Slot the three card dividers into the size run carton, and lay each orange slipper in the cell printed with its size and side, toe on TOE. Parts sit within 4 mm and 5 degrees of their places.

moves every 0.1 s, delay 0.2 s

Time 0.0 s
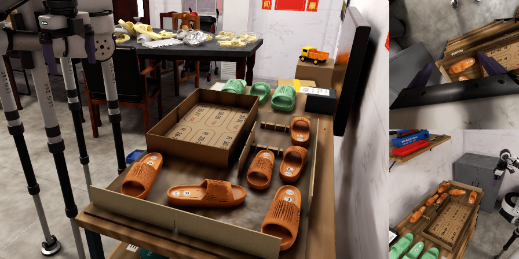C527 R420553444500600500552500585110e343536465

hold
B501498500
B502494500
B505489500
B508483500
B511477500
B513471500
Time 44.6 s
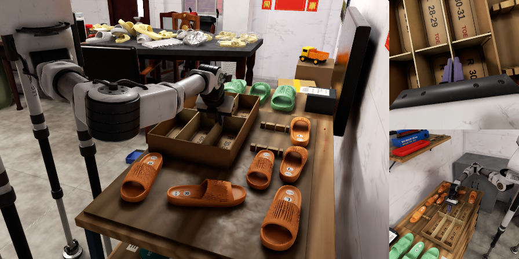C527 R519610483520584551593501463002e461554376

R500500500500500500510
hold
hold
hold
hold
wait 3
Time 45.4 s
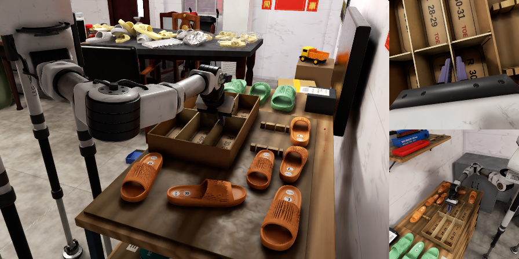C527 R519610483520584551593501463012e461554376

hold
R500487500500500500540
R502474499500502500540
R512465492500508500540
R524466483499516500540
R536476475499525500540
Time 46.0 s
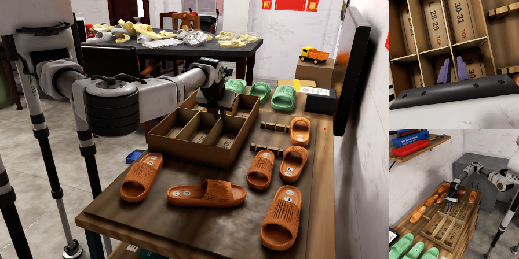C527 R519604482521584551592501461023e461551375

R542487471499531500531
R542496470499534501500
R540498470499535500500
R538499471499535500500
R536499472499535500500
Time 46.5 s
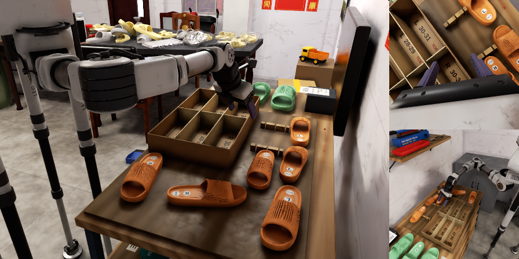C527 R537596469540585534564501423075e461540376

R535500472499535501500
R535500472499535500500
R535500471499535500500
R536502471500535500500
R536506470500534501500
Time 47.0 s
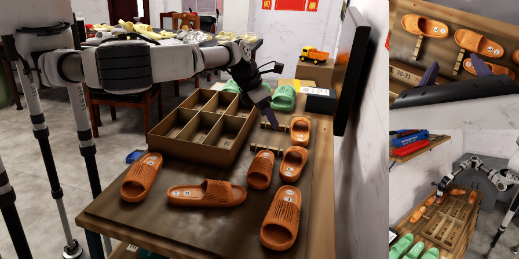C527 R556596455551586504508500400075e467534383

R535510471500532501500
R527512477500524500500
R518513485500516500500
R508509493
R503504498499503500500
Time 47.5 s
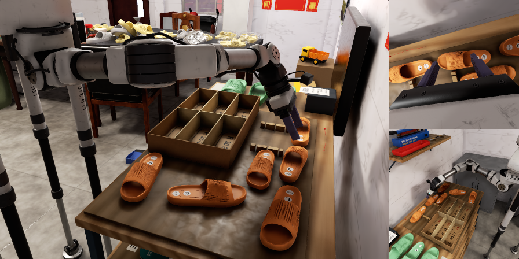C527 R571599442546587480460500408075e477536395

R500500500
hold
hold
R502508503
R504516506
